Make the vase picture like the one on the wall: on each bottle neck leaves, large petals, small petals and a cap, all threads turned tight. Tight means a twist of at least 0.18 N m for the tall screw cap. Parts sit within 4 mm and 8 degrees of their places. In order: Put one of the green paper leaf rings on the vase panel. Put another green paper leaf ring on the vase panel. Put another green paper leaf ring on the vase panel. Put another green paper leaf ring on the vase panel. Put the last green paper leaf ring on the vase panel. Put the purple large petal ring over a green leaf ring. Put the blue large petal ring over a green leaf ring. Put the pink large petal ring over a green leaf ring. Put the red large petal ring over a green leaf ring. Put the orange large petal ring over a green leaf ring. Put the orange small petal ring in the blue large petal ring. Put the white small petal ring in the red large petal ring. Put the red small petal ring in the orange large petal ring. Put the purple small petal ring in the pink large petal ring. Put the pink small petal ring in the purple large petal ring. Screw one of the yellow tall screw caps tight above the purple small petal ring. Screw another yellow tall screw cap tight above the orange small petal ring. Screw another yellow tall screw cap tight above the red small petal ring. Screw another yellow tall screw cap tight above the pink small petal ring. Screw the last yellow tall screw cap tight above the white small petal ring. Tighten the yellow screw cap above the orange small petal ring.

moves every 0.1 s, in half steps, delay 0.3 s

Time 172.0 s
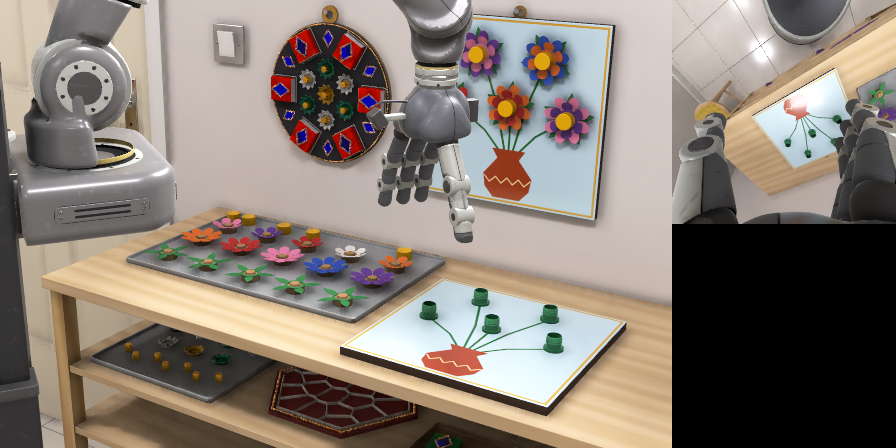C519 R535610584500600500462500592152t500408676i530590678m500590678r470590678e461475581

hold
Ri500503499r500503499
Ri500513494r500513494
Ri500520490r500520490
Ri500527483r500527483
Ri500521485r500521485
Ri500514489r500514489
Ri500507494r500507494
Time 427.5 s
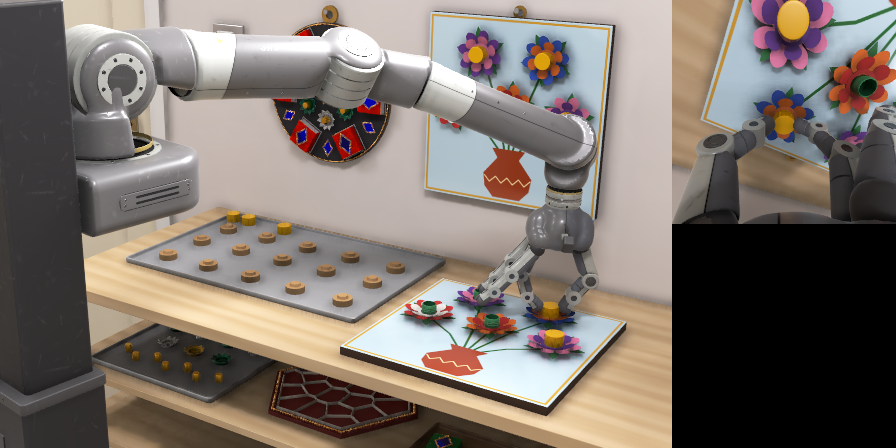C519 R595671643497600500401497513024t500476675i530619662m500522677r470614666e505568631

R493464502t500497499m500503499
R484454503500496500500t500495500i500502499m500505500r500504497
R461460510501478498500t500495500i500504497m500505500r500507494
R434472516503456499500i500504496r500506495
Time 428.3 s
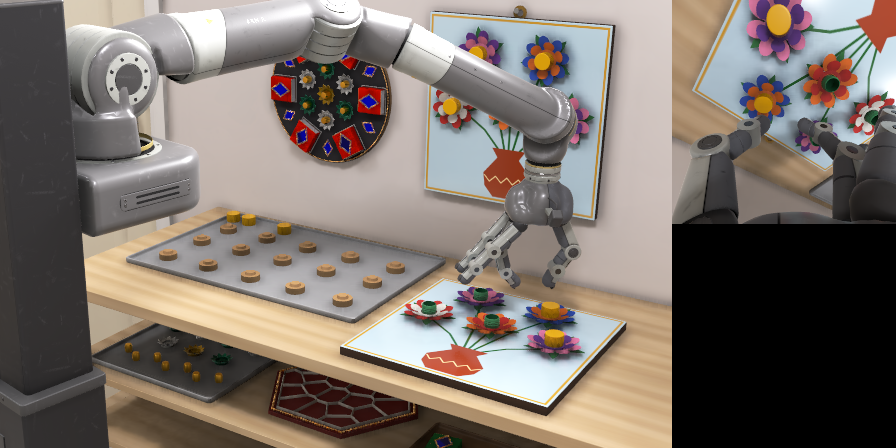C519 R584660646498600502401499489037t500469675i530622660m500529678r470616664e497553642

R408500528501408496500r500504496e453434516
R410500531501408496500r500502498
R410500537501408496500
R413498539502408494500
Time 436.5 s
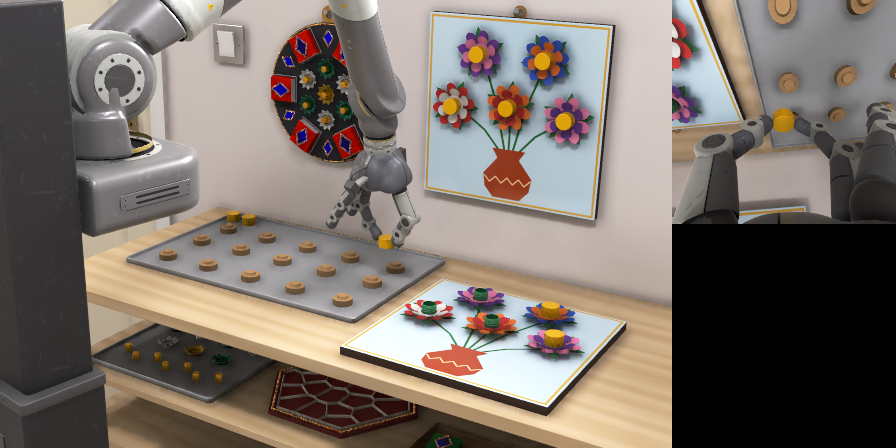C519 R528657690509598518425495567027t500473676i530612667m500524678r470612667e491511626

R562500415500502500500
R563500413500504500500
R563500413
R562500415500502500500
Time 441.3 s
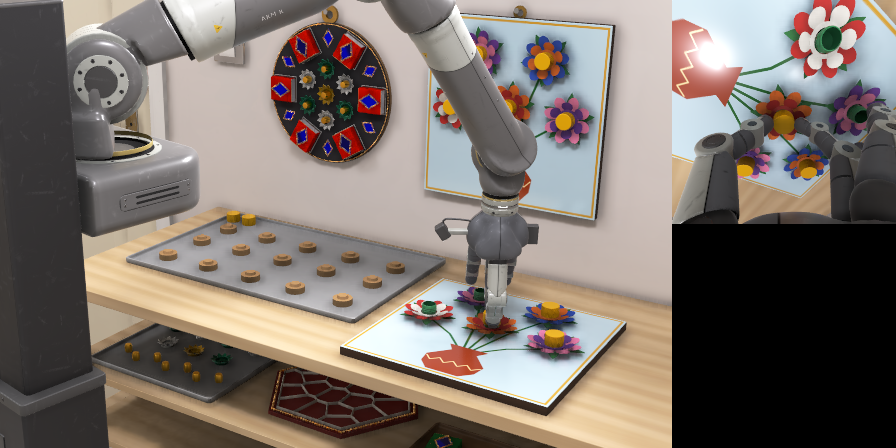C519 R568669633500600505518495598027t500474675i530612667m500524678r470612667e511525599

R501500498497604501500
R500500500500604500500
R501500498500602500500
R501500498500602500500
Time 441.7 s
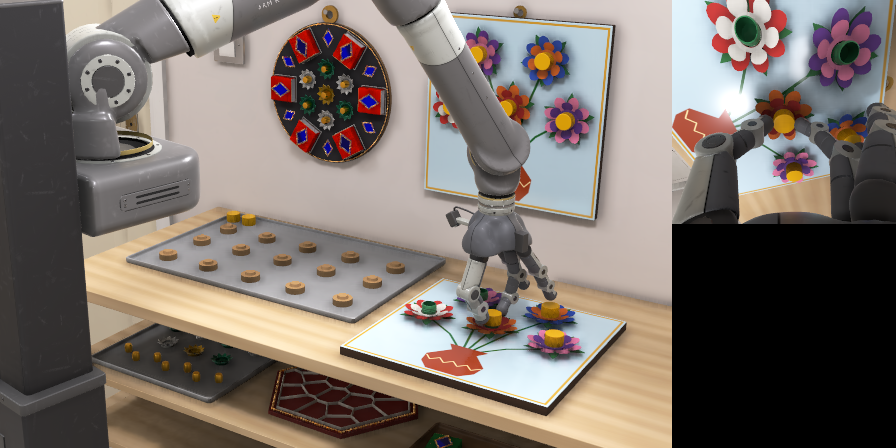C519 R568670633503600503584496554027t500474675i530612667m500524678r470612667e507524610

R499500502500604500500
R499500502500604500500
R499500502500602500500
R500500500500602500500
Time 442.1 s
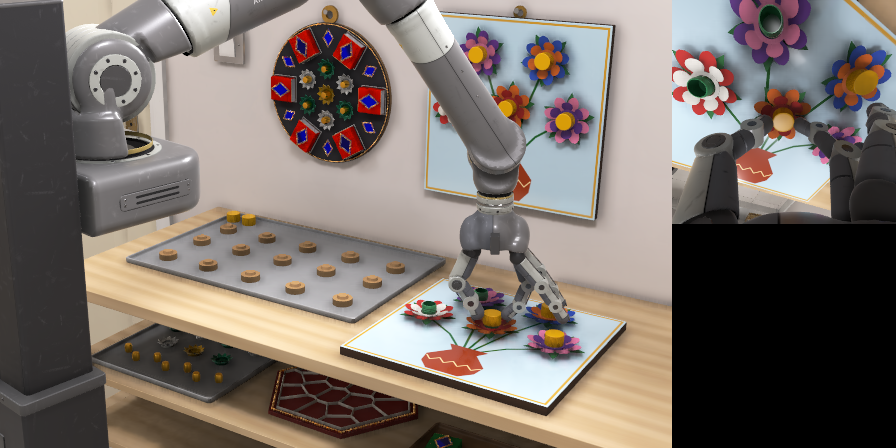C519 R568670632504600500597496476027t500473676i530612667m500523678r470612667e503525621

R500502500500604500500
R502500501500604500500
R501500498500602500500
R501500498500602500500
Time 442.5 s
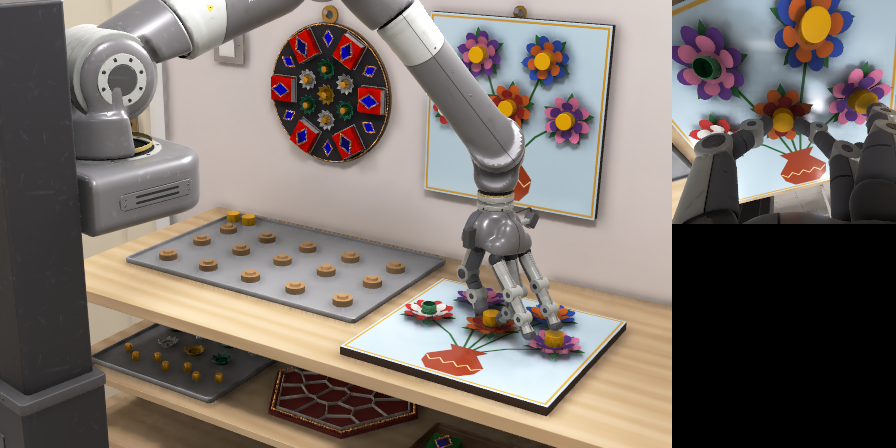C519 R568670632502600497550497413027t500473676i530612667m500523678r470612667e498529631

R501502498499604502500
R501502498499604502500
R501502498498604499500
R499502497498600499500
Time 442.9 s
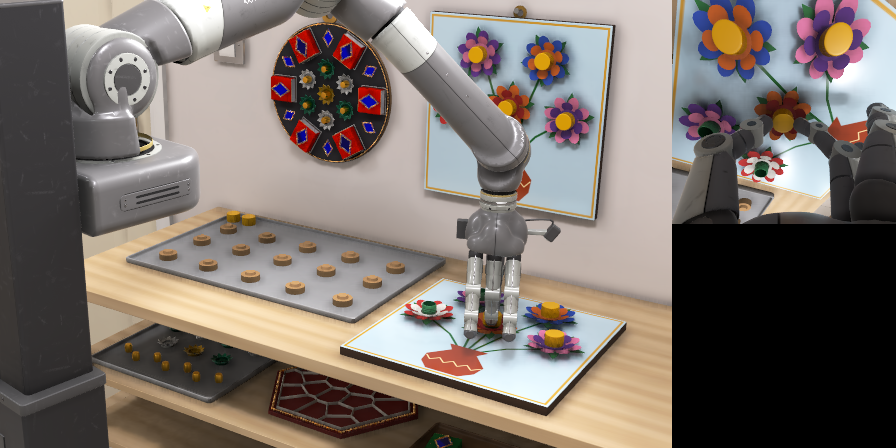C519 R568670632499600497471497404027t500473676i530612667m500523678r470612667e494535640

R499500497500580500500
R499500497500558500500
R499502497500530500500
R498500499500508500500
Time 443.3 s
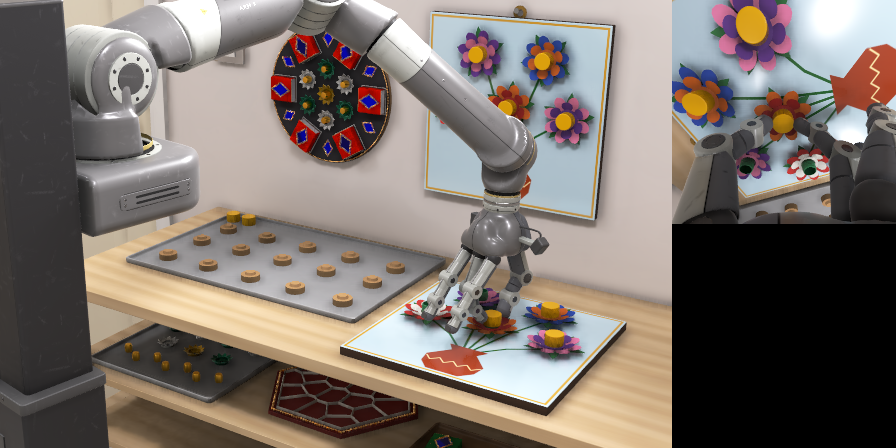C519 R568670633497600498412496452027t500473676i530612667m500523678r470612667e491542646

R499500497
hold
Rt500503499m500498499
R499498497t500501500m500499500
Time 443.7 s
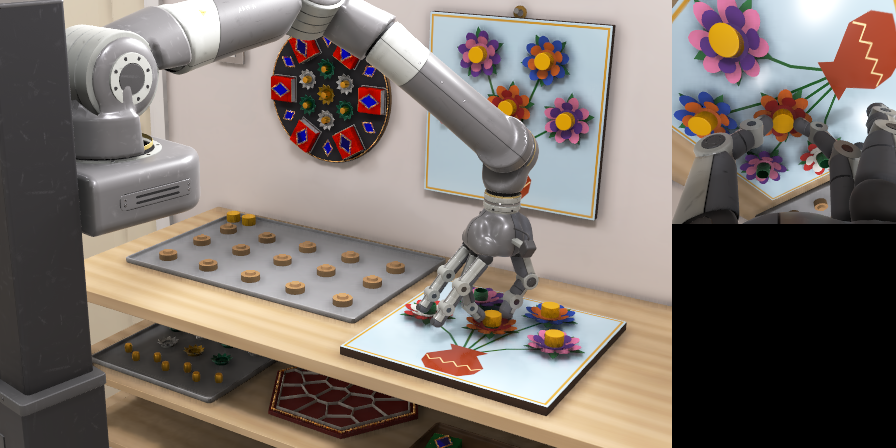C519 R568670632497600499405497470027t500473676i530612667m500523678r470612667e490544648

R499494497500496500500t500499500m500501500
R499494497500480500500t500498500m500502500
R500496500500458500500t500497500m500503500
R500498500500428500500m500503500
R500498500500404500500t500499500i500504497m500503500r500504497
R500498500500396500500i500508494r500508494
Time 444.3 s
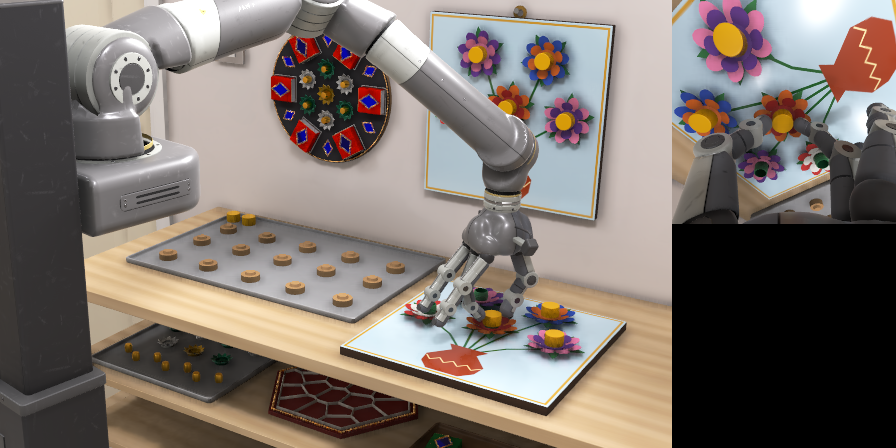C519 R568669632497600498407497464030t500471676i530612667m500524678r470612667e490543647

R500500500500394500500i500510492m500502500r500510492
R500500500500394500500i500508493r500508493
R500498500500394500500i500505495
R500498500500394500500i500503497r500503497
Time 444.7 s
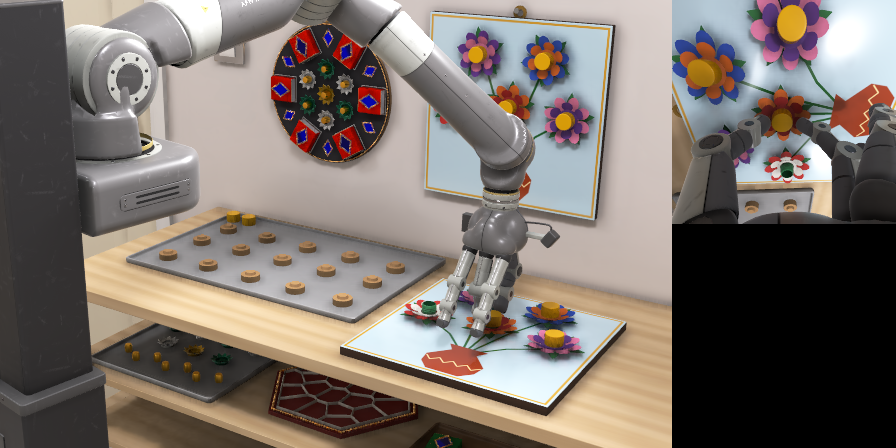C519 R568669632499600497450497414035t500469676i530615665m500527678r470615665e493537643

R500498500500396500500i500502498
R500500500500396500500
R500500500500394500500
R502498501502394501500i500501500
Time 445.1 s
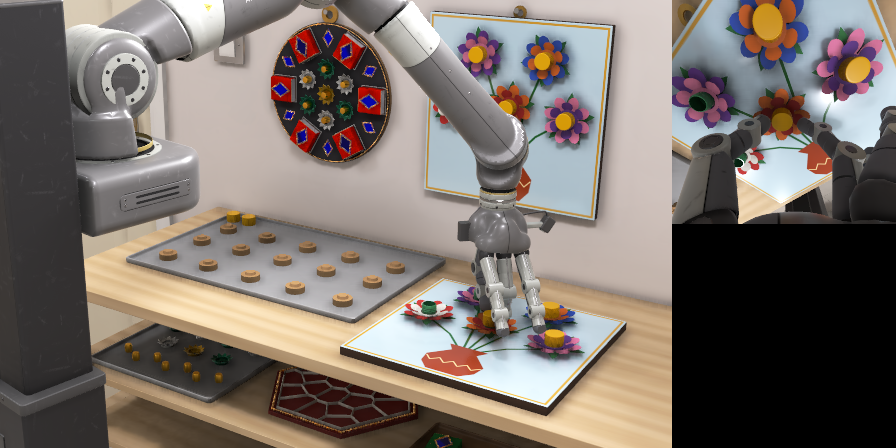C519 R568669632501600497530496405036t500469676i530623658m500529678r470623658e496530635

R500500500501396503500
R501500498500396500500
R500500500500394500500
R500500500500394500500
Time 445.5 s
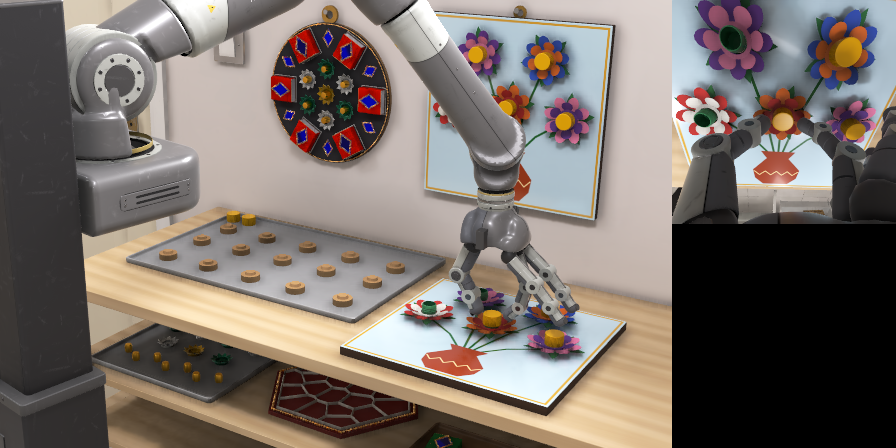C519 R568669632503600499591497458036t500469676i530625657m500529678r470624657e501526625

R500500500500396500500
R500500500499396502500
R500498500499396502500
R500500500500396500500
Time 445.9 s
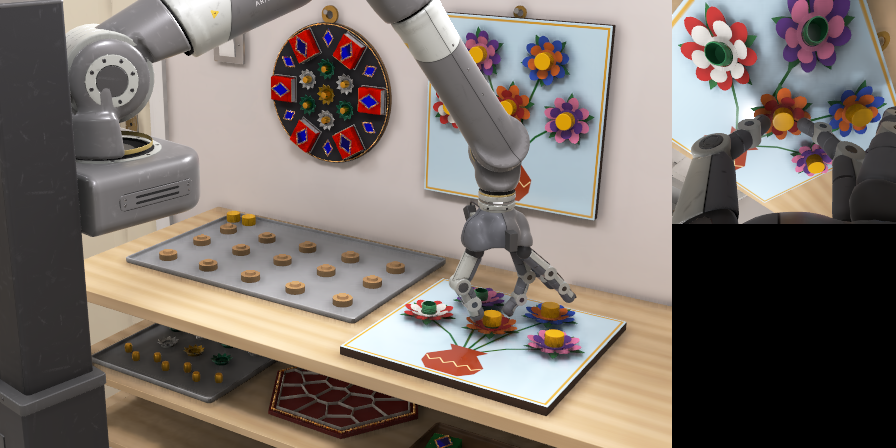C519 R568669633503600501592497539036t500469676i530625657m500529678r470624657e505524614

R500500500500394500500
R498502499500394500500
R500504500500396500500
R500504500500396500500
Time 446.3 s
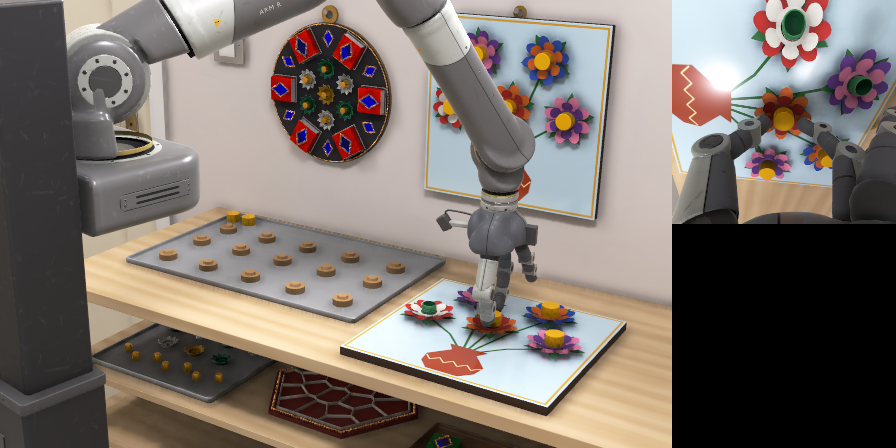C519 R568669633501600502534497594036t500469676i530625657m500529678r470624657e509524604

R500504500500398500500
R500504500499418502500
R500504500500442500500
R500502500500470500500
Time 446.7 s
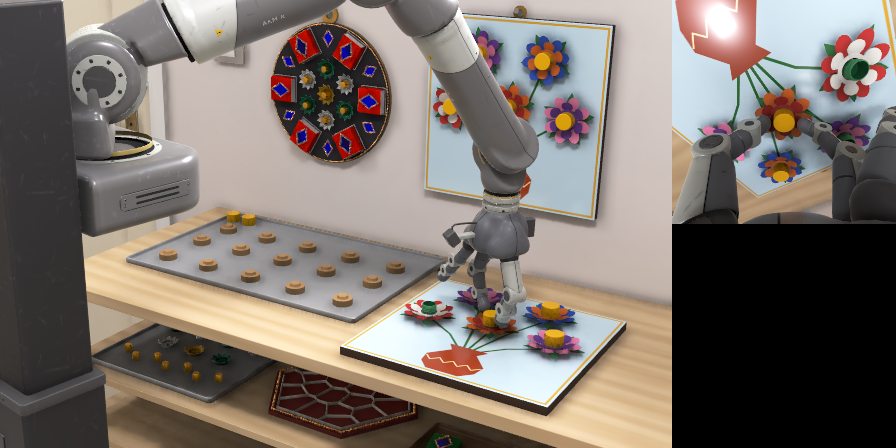C519 R568669633499600502454498589036t500469676i530625657m500529678r470624657e512527596

R498500499500492500500
hold
hold
hold
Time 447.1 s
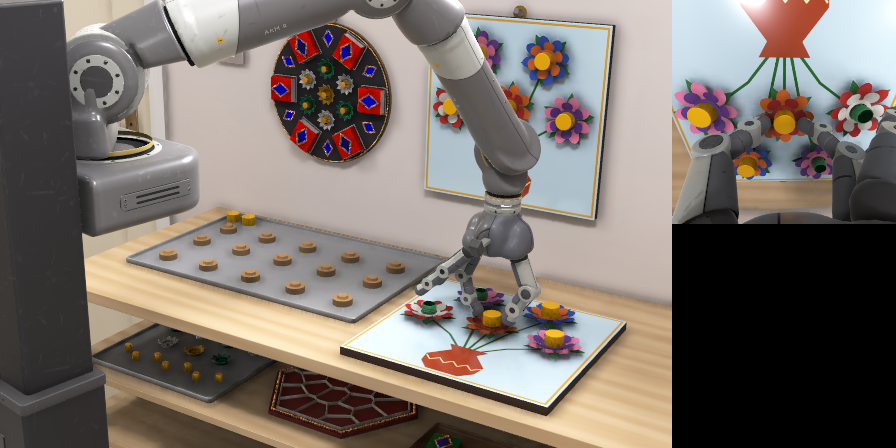C519 R568670632498600501419498558036t500469676i530625657m500529678r470624657e514529592

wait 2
R500502500
hold
R500500500
hold
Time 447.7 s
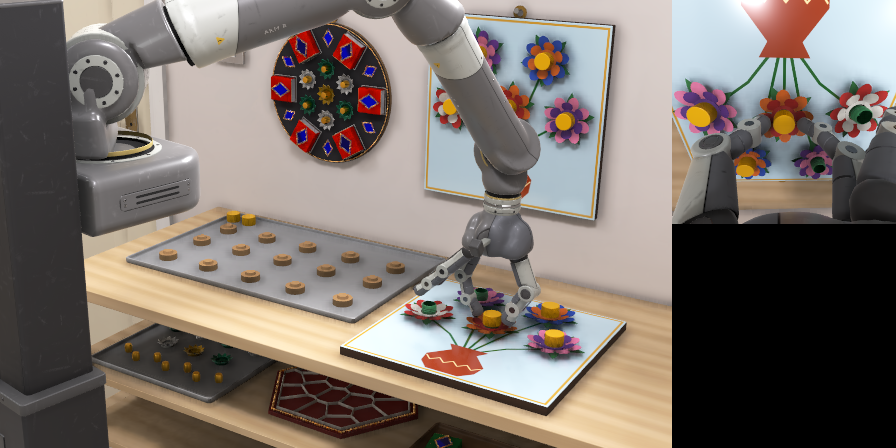C519 R568670632498600501419498558036t500469676i530625657m500529678r470624657e514529592

hold
Rt500505500m500495500
R500498500
Rt500505500m500495500
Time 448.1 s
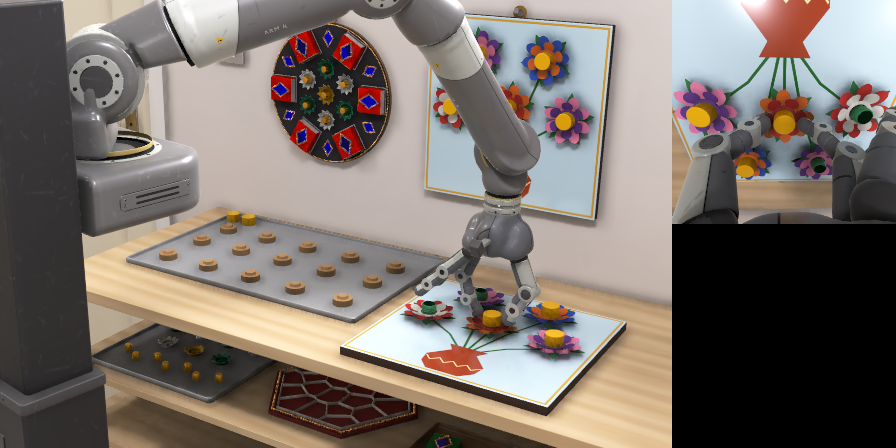C519 R568670632498600501419498558036t500469676i530625657m500529678r470624657e514529592

Rt500501500m500499500
Rt500507497i500498502m500489496r500498502
Rt500516494i500495504m500477491r500495505
Rt500525490i500492507m500465484r500493506
Rt500526489i500492506m500463482r500492506
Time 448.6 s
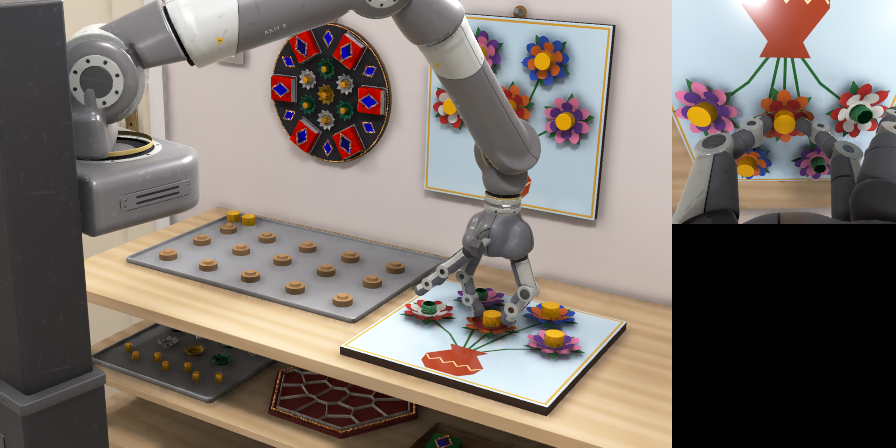C519 R568670632498600501419498558031t500472676i530625657m500526678r470624657e514529592

Rt500527489i500492506m500463482r500492506
Ri500508493r500509492
hold
Ri500510491
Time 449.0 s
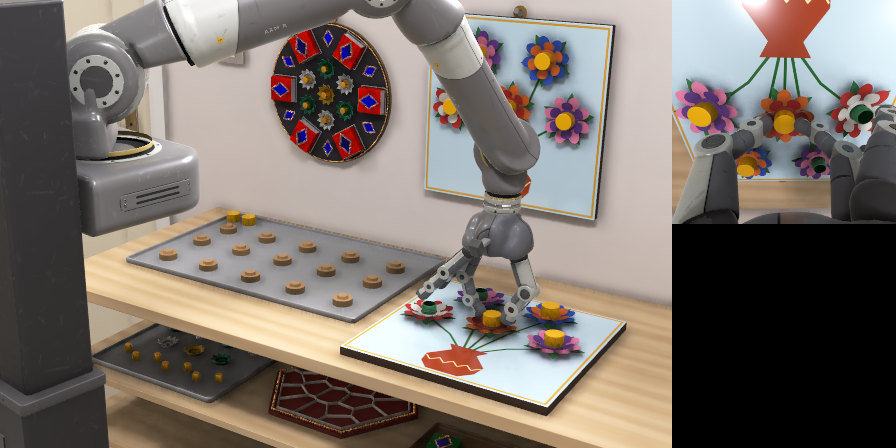C519 R568670632498600501419498558028t500472676i530618663m500524677r470617663e514529593

hold
hold
hold
hold
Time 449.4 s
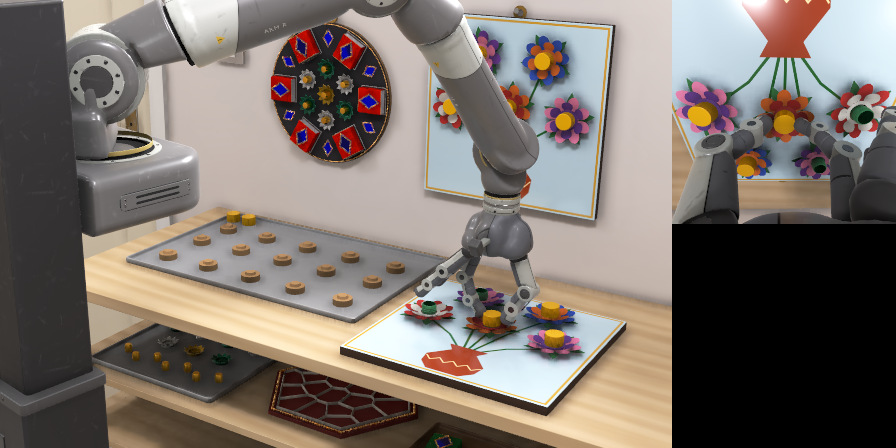C519 R568670632499600501419499558028t500472676i530624657m500524677r470625657e513529593

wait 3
R500500500501526503500
R500500500501556503500
R498500499501580503500
R495500496501598503500m500464483
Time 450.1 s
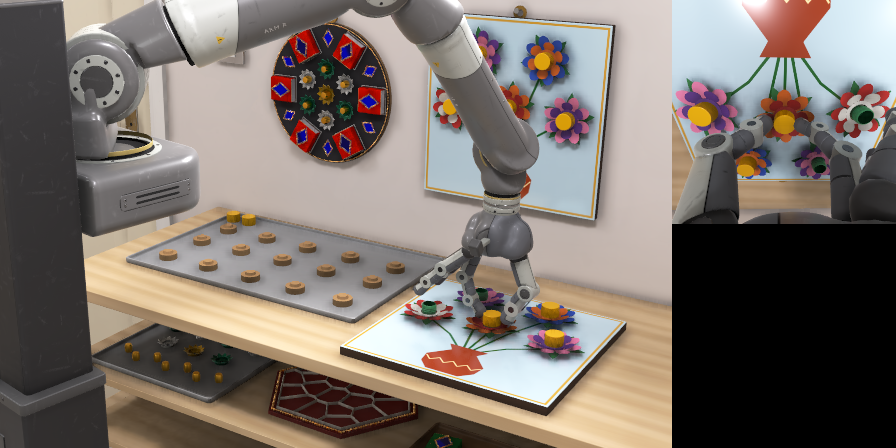C519 R568670632499600501420498560028t500472676i530626655m500524677r470626656e513529593

R497496495502606501500
R497496497502608501500
R498496499500608500500
R497496501499606502500
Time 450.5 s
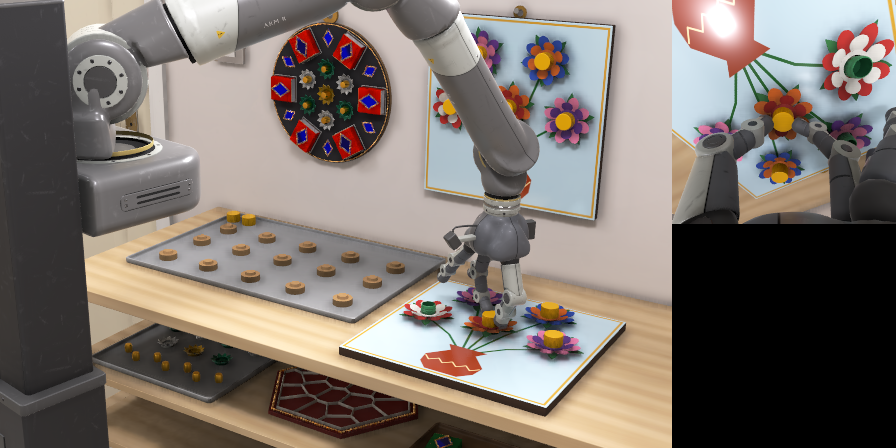C519 R569670633499600502473498596024t500474676i530626655m500521676r470626656e512528597

R497496501500606500500m500467484
R497496501500606500500
R499496504500606500500
R501496504500608500500
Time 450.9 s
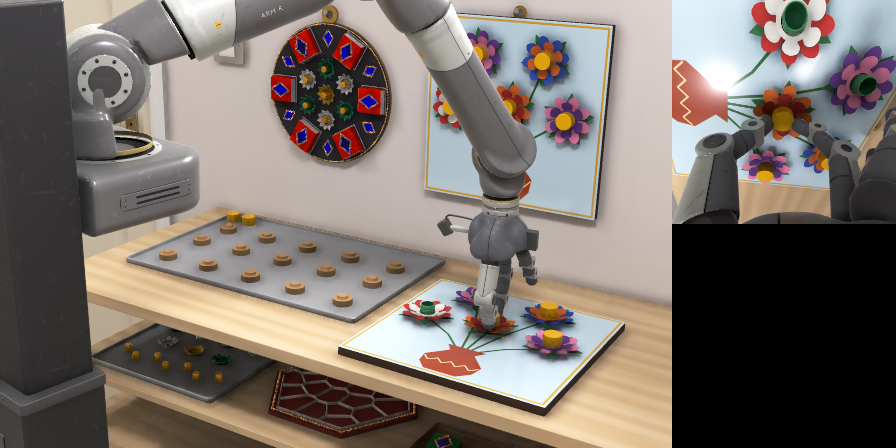C519 R569671632501600503552497585023t500474676i530626655m500520676r470626656e510526605

R501496504500608500500
R501496504500606500500m501468485
R503496503500606500500m501468485
R503496503500606500500m501468485
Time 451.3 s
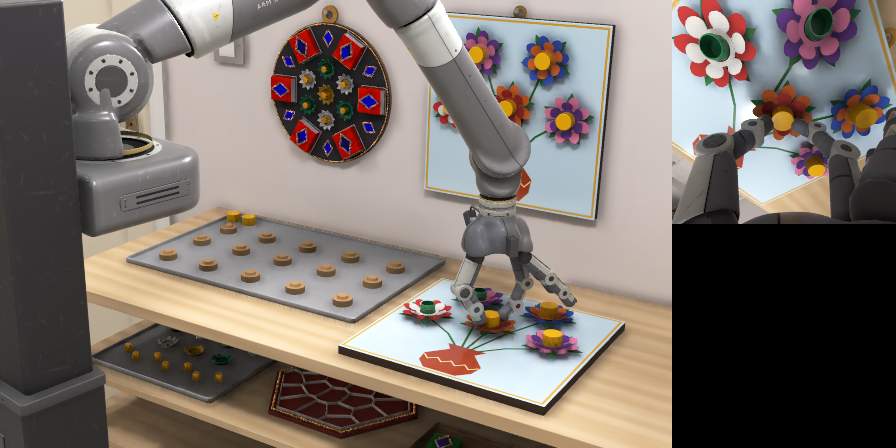C519 R568671632503600501598497520023t500474676i530626655m500520676r470626656e506525615

R503496503500606500500m501468485
R506496502500608500500m501468485
R506496500500608500500m501468485
R504498499500606500500m501468485
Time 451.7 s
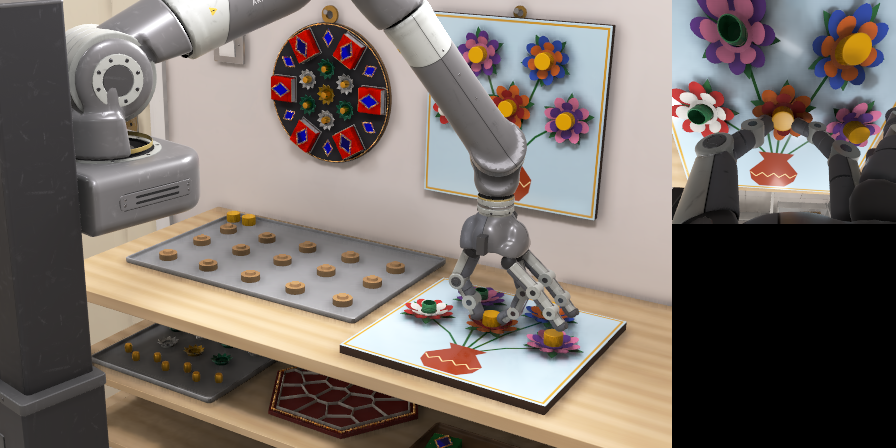C519 R568671632502600499582498443023t500474676i530626655m500520676r470626656e502527625

R504498499500606500500m501468485
R505498497499606497500m501468485
R504498495499596497500m501469485
R504498495500584500500m501469485
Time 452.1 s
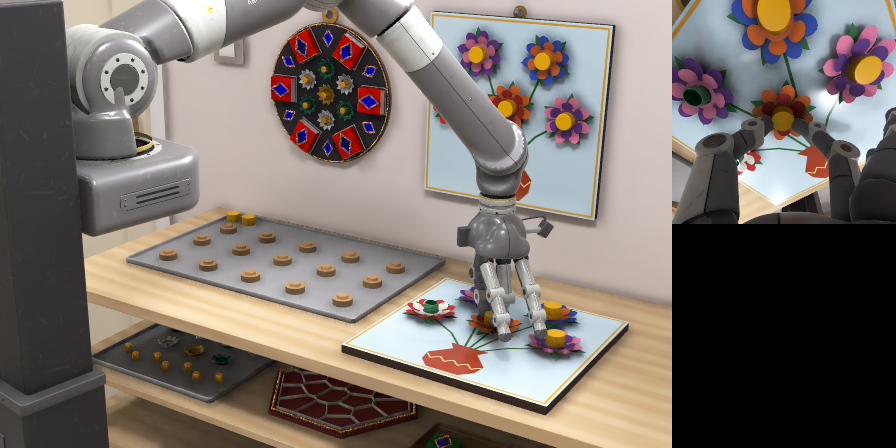C519 R568671633500600498514498401023t500474676i530626655m500520676r470626656e497532635

R504498495500568500500m501469485
R503498492500554500500m501469485
R500498494500542500500m501469486
R500498494500534500500m501469486
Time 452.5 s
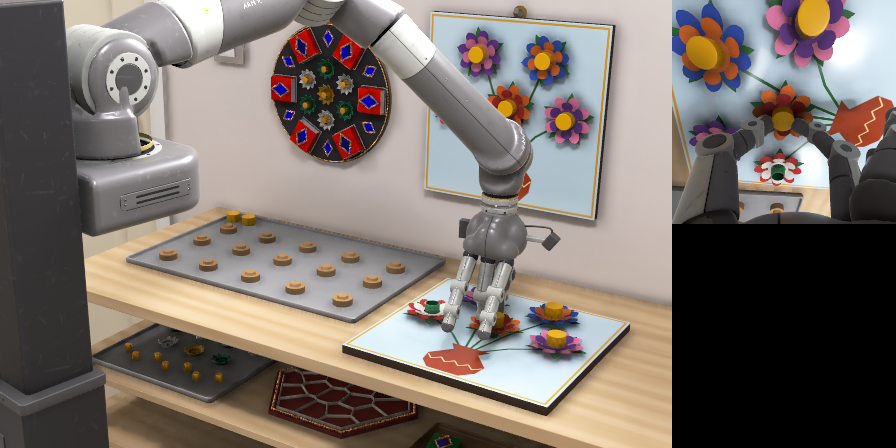C519 R568671633498600497448497415023t500474676i530626655m500520676r470626656e493538642

R500498494501530498500m501469486
R500498494499528497500m502469486
R500498494498522499500m502469486
R500500500500492500500m502469486
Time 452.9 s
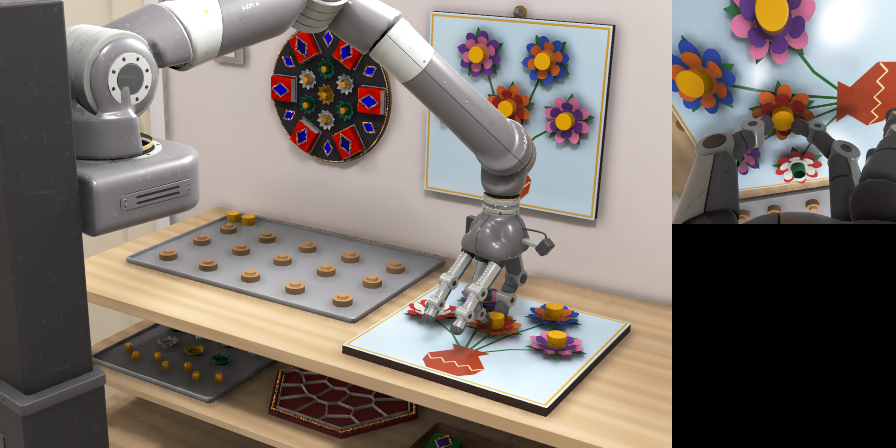C519 R568671633498600498425497434023t500474676i530626655m500520676r470626656e492541644

Rm502469486
Rt500525489m502468485
Rm502469485
Rm502469486
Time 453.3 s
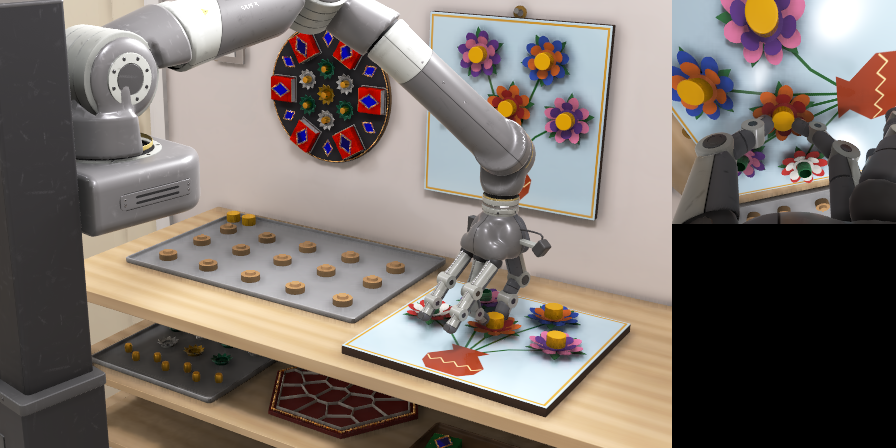C519 R568671633498600498422498438023t500474675i530626655m500520676r470626656e492542645

R500496500502498501500t500515494m501480492
R500492500t500503499m500496499
R500488500501494503500t500499500m500501500
R501486496500486500500t500498500m500502500
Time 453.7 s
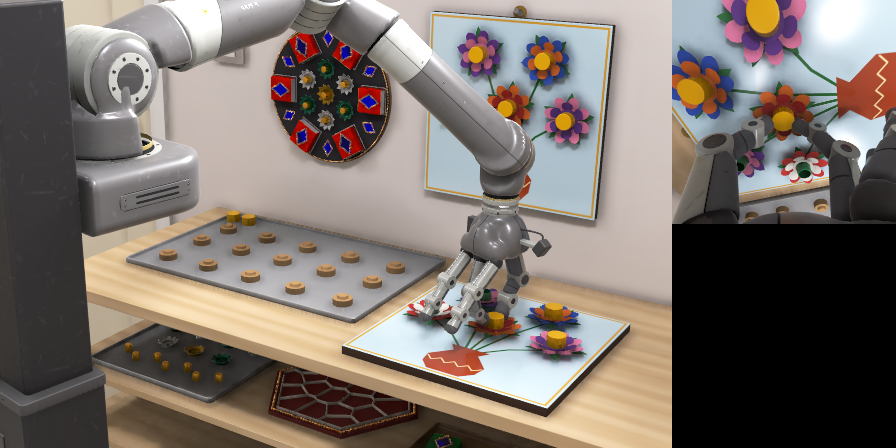C519 R568671633498600498421498438023t500474675i530626655m500520676r470626656e492542645

R504490495500468500500
R504498495500440500500
R504502495500426500500i500499501m500502500r500500501
R501502498500436500500m500503501
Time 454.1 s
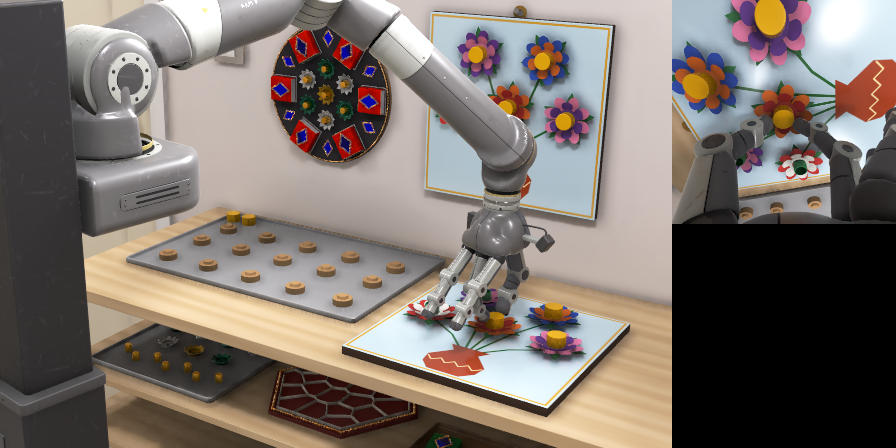C519 R568669633498600498427497432027t500472676i530626655m500522677r470626656e492540644

R500504500500458500500m500502501r500499501
R500504500500482500500m500502501
R500502500500496500500
hold
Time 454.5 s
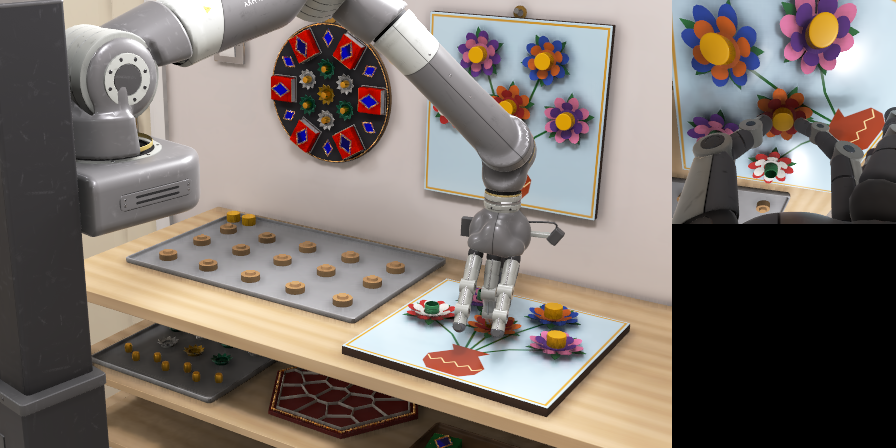C519 R569669632499600497468497405030t500472676i530625656m500525677r470626656e494536640

hold
Rt500502500i500500501m500498500
R500502500t500504500m500495500
Rt500504500
Rt500501499m500497499
Rt500511496i500496504m500483493r500495504
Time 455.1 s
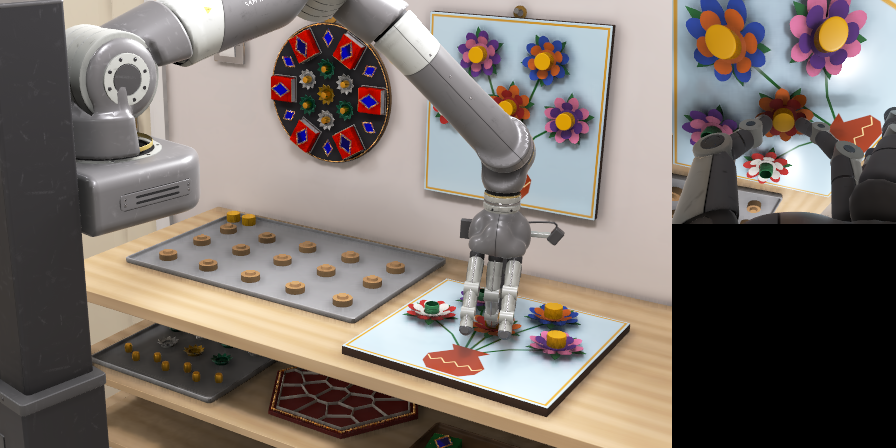C519 R569670632499600497472497404030t500472676i530625656m500526678r470625656e495536640

Rt500520492i500493506m500470486r500493506
Rt500525490i500493506m500464482r500493506
Ri500492506m500465483r500492506
Ri500492506r500492506
